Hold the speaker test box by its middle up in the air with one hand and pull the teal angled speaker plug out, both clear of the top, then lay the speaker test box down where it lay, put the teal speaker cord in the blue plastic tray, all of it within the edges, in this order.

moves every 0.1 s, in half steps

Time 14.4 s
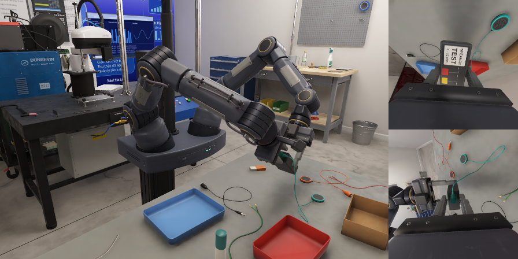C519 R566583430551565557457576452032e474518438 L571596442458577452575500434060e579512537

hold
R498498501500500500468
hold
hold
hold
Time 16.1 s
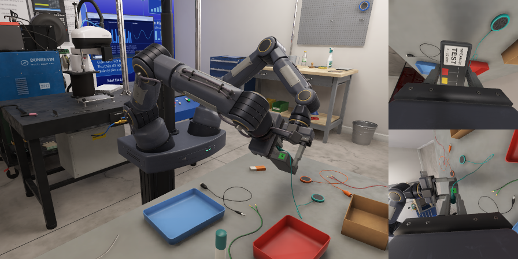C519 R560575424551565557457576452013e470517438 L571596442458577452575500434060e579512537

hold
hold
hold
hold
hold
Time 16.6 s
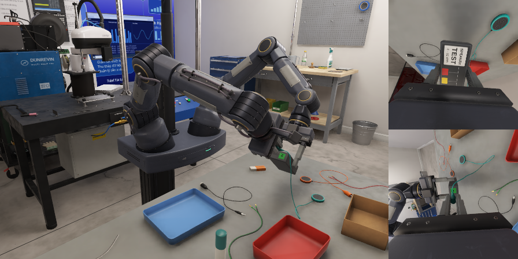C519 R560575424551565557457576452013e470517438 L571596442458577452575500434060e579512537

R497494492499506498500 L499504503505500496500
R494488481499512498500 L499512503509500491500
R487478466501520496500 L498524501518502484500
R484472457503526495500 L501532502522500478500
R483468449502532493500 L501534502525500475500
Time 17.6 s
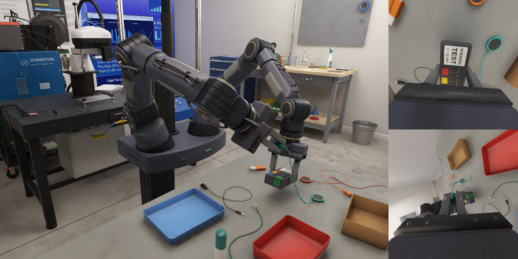C519 R554564404574559532448581473013e458510441 L572611442490599489574500433060e562513516

R494492489 L501542504524500477500
L501548504518500484500
L501544504509500491500
L501532504503500497530
L499518503
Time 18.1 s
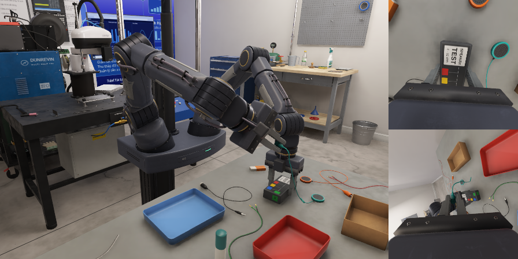C519 R554563402575559531447581474013e458510441 L572621442500600500574500433060e556519506

hold
hold
hold
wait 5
R501498504 L501498502
hold
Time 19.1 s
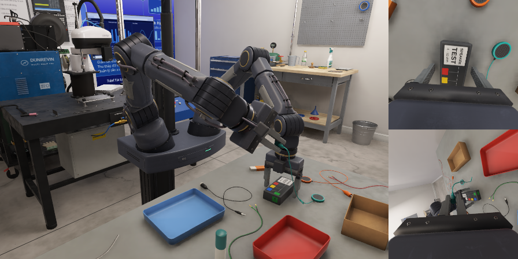C519 R554563402575559531447581474013e458510441 L572622442500600500574500433090e556519506

hold
hold
L501480502
R501498504499502498500 L499458504
R513490513499506498500 L499430511500502500500
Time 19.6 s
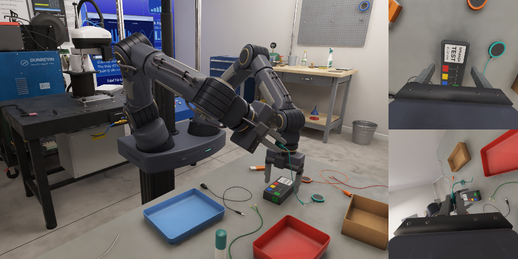C519 R554563403576558530447581475013e458510441 L572616442500600500574500433090e556518507

R529482524499512498500 L496418525500506500500
R551472540501520496500 L489424556500514500500
R568464551500528494500 L485448587500522500500
R579458560499532492500 L480462606500526500500
R582456563501534491500 L480466610500528500500
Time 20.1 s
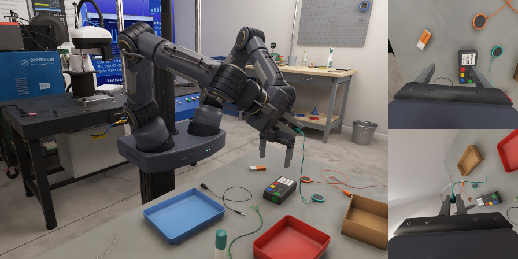C519 R570556414583555513447584486013e459502449 L569601461500600499563499422090e554502524

R584456563501536491500 L478466613500528500500
R583454561501536491500 L480468610502526499500
R582456561500536494500 L481468608502526499500
R582456561502536493500 L481468608503526501500
R582456563501536491500 L480468606501526502500
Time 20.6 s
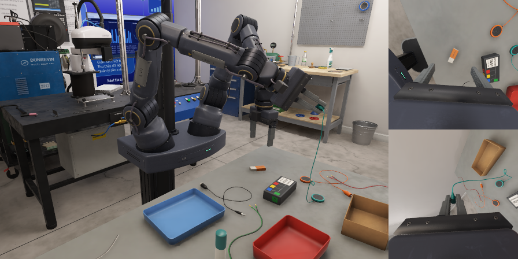C519 R591545430586549487451587505013e469495464 L563593488500600499542500409090e552490549

R579454560501534491500 L482472597500524500500
R574442558499532492500 L487478574502518499500
R563428551499530492500 L491486547502512499500
R549410539498522494500 L495492523
R530396526499514496500
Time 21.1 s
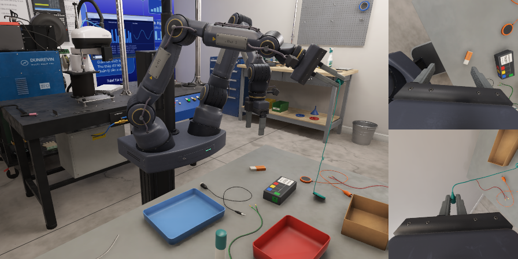C519 R607530442584544468459590515013e487493495 L561589502500600499531499405090e549487567

R512388511499508498500
R501386504
R494392500
R487398500
R476422497500504500500
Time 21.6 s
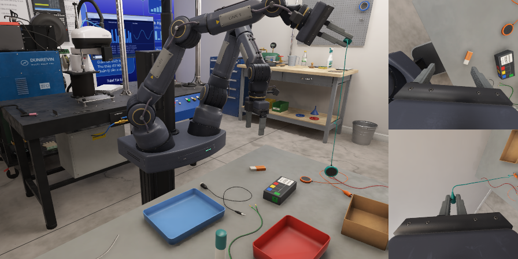C519 R607500443583544465460590517013e491495498 L561589502500600500531500405090e549487567

R462450494502506499500
R452472495502508499500
R446488495501508502500 L496498501
R444498496501510502500
R441498492501510502500e463482527
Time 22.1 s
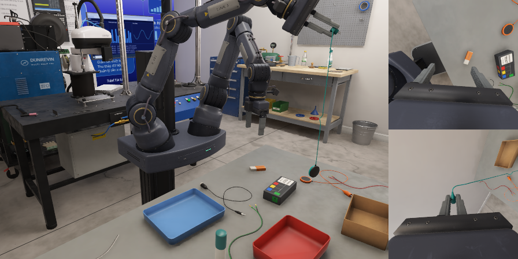C519 R595495441580544459461590521013e483491501 L561589502500600500531500405090e549487567

R432500491503512503500
R419500491503514503500
R404498490503516503500
R395498489501518504500
R394500487501518504500
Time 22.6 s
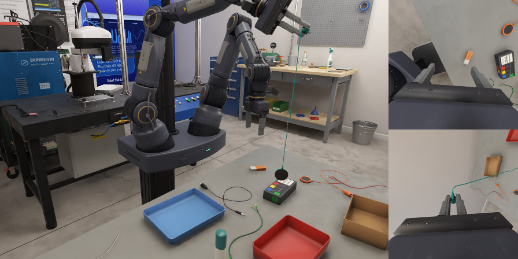C519 R572495438573547450462588527013e467486508 L561589502500600500531500405090e549487567

R394500487504518505500
R392500485504518505500
R392500487504518505500
R390500486503518503500
R392498487503518503500
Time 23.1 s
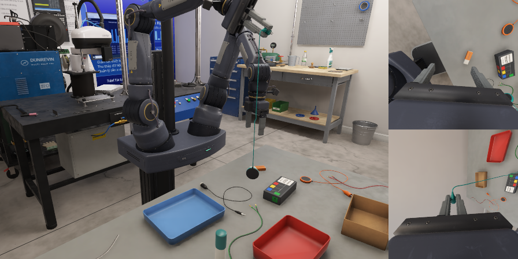C519 R545496434563551441464586536013e448484513 L561589502500600500531500405090e550487567

R392498485501520504500
R397498488502518506500
R408498491501516504500
R423498492503514503500e485508537
R436502492501512504500e501510542
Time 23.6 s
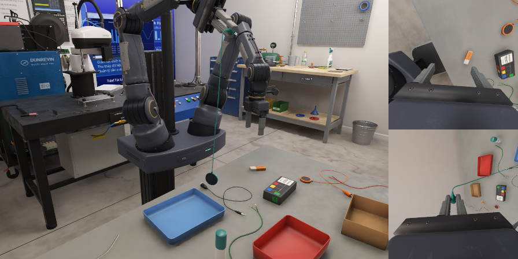C519 R523496431553554435467584543013e437485520 L561589502500600500531500405090e550487567

R441506494501510504500e508510544
R444520496501510502500e511512547
R448530494501510502500e516514549
R456538496e519514544
R470538497500504500500e520512534
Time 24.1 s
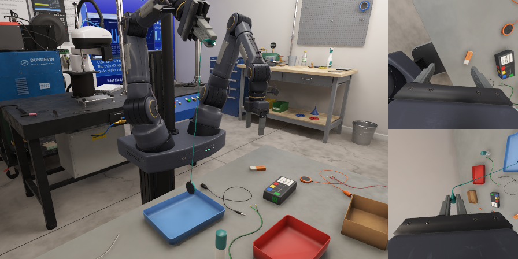C519 R510503429548555431468583545013e440488532 L561589502500600500531500405090e550487567

R483530499500504500500e516508524
R494520500e515504512
R498510501e508502506
Re504500501
hold
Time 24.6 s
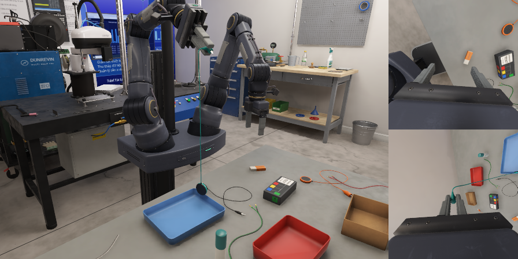C519 R509507429546555431469583546013e442490535 L561589502500600500531500405090e550487567

hold
hold
hold
R498498501
hold
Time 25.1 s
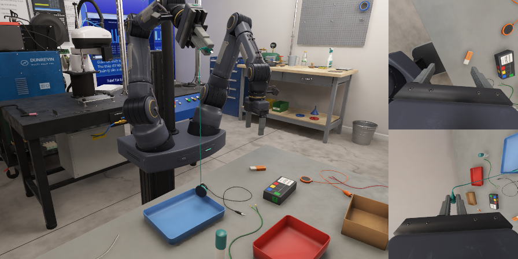C519 R509507429546555431469583546013e442490535 L561589502500600500531500405090e550487566

hold
R496500501
hold
hold
hold
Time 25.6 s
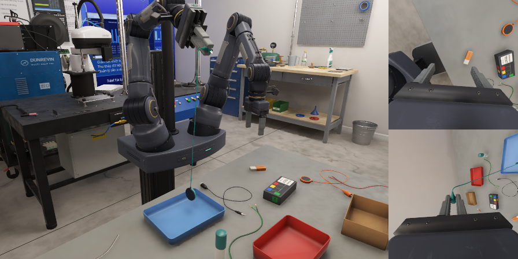C519 R509507429546555431469583546013e442490535 L561589502500600500531500405090e550487566

hold
hold
L498500501
hold
hold
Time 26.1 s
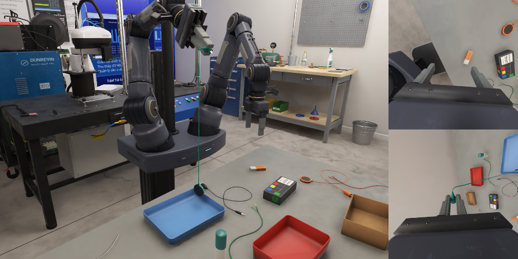C519 R509507429546555431469583546013e442490535 L561589502500600500531500405090e550487566

hold
hold
hold
hold
hold
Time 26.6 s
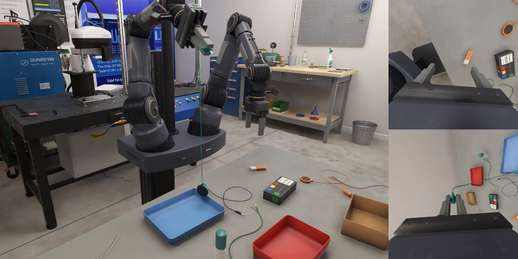C519 R509507429546555431469583546013e442490535 L561589502500600500531500405090e550487566

hold
hold
hold
hold
hold
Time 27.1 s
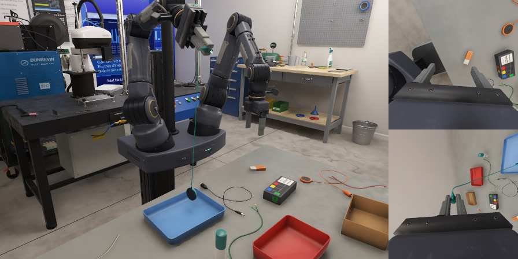C519 R509507429546555431469583546013e442490535 L561589502500600500531500405090e550487566

hold
hold
hold
hold
hold
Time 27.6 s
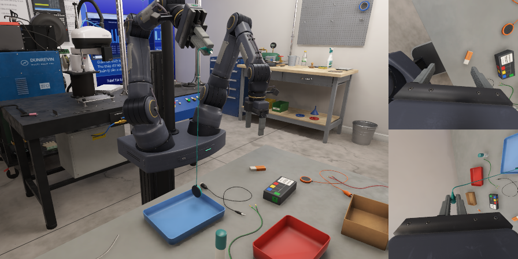C519 R509507429546555431469583546013e442490535 L561589502500600500531500405090e550487566

hold
hold
hold
hold
hold
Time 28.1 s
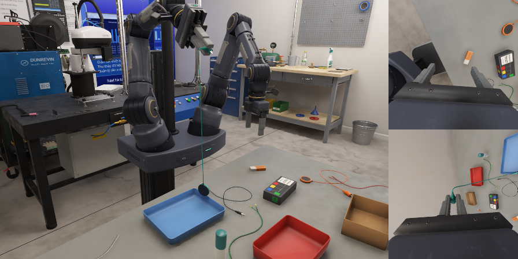C519 R509507429546555431469583546013e442490535 L561589502500600500531500405090e550487566

hold
hold
hold
hold
hold
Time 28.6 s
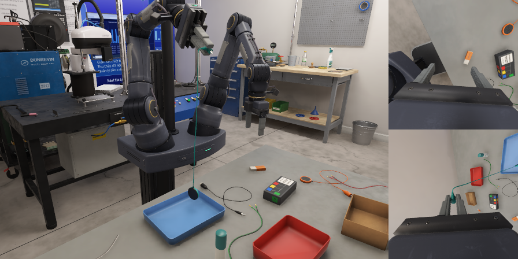C519 R509507429546555431469583546013e442490535 L561589502500600500531500405090e550487566

hold
hold
hold
hold
hold
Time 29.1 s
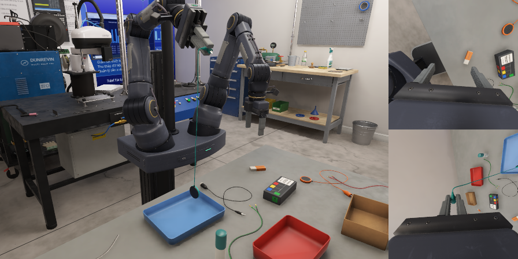C519 R509507429546555431469583546013e442490535 L561589502500600500531500405090e550487566

hold
hold
hold
hold
hold
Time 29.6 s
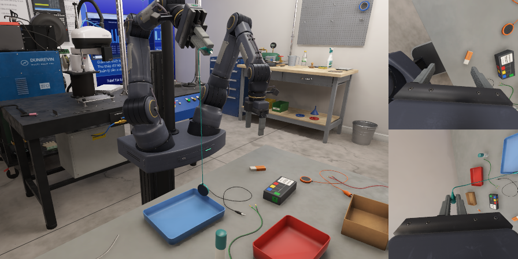C519 R509507429546555431469583546013e442490535 L561589502500600500531500405090e550487566

hold
hold
hold
hold
hold
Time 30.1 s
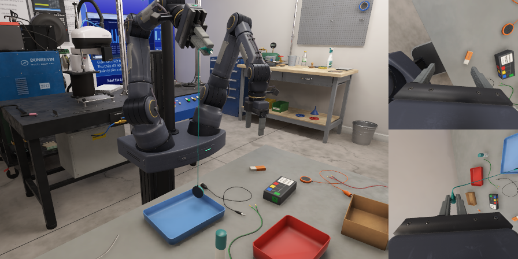C519 R509507429546555431469583546013e442490535 L561589502500600500531500405090e550487566

hold
hold
hold
hold
hold
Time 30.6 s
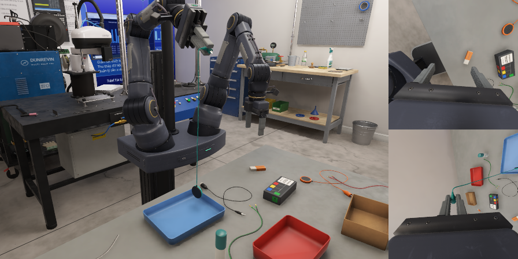C519 R509507429546555431469583546013e442490535 L561589502500600500531500405090e550487566

hold
hold
R501514497e511502503
R501530491e522502503
R487538475e522498497
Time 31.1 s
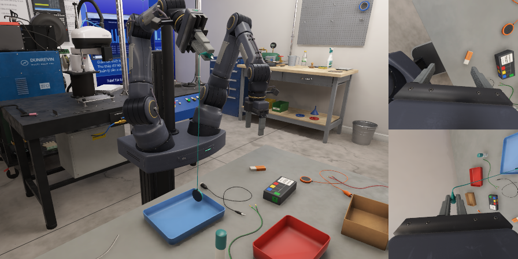C519 R509511427546555431469583546013e444490536 L561589502500600500531500405090e550487566

R465536459502498499500e509492482
R440528446e501488470
R423516441e503488470
R416510437e509488465 L498498501
R415512435e514488460
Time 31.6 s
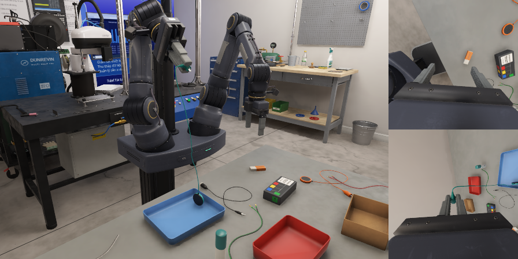C519 R493517412547556432469583546013e446487529 L561589502500600500531500405090e550487566

R415512435e516486453
R418512437e516486448
R432522449e516488453
R449534462e515492461
R473538482501502502500e515496476
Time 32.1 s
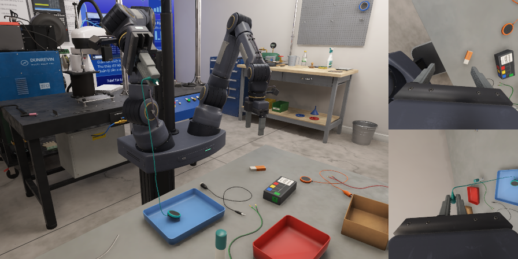C519 R476523398547556432469583546013e450484517 L561589502500600500531500405090e550487566

R488536496e509498489
R499522503501500502500e503500497
hold
hold
hold
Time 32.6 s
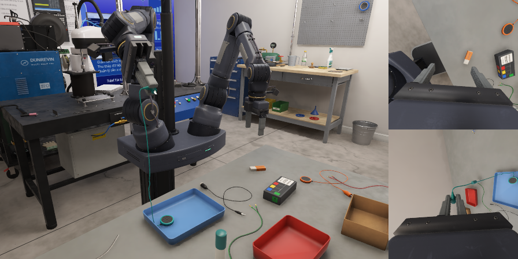C519 R476527398546557432468582547013e451484516 L561589502500600500531500405090e550487566

hold
hold
hold
hold
hold
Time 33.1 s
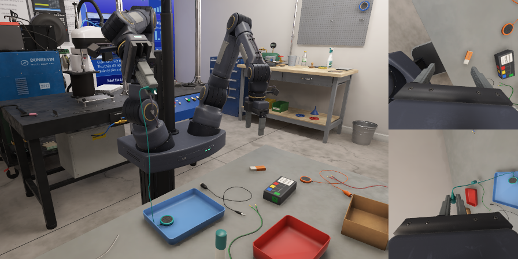C519 R476527398546557432468582547013e451484516 L561589502500600500531500405090e550487566

hold
Re508500499
Re529502499
R499498503e547504497
Re557506494
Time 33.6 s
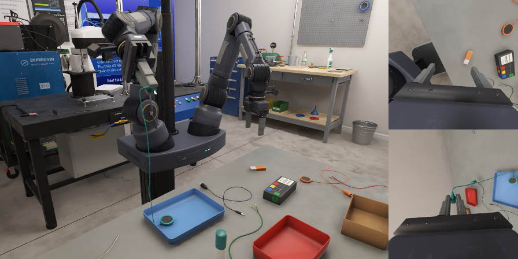C519 R476527398546557432468582547013e456484515 L561589502500600500531500405090e550487566

Re560508491
Re563512487
R504500505e558514491
R516502511e543512503
R537508522e524510522
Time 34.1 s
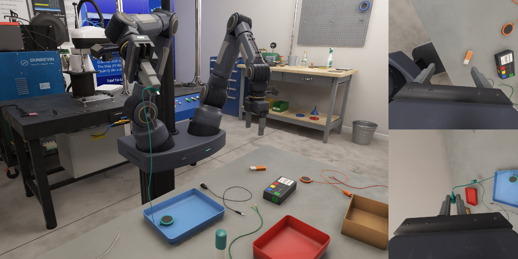C519 R477528399546557432468582547013e471487514 L561589502500600500531500405090e550487566

R560516535e520514542
R578522546e530522553
R591526552503500501500e542530558
R592530554e546536556
R593534558505500503500
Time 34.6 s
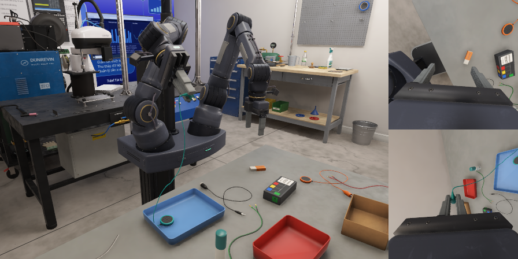C519 R500535412546558433467581548013e479493527 L561589502500600500531500405090e550487566

R591536558505500503500e559554556
R587536559508498504500e557558551
R583540561508498506500
R582544561511498509500
R577550561516500509500e526540534
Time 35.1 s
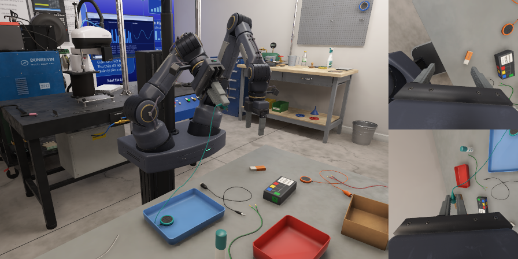C519 R520544426543565437463576553013e493508541 L561589502500600500531500405090e550487566

R573558556521500512500e526536521
R559568546526500515500e532530502
R527582518527500518500e535516473
R490584489524498515500e530494450
R448566458518498511500
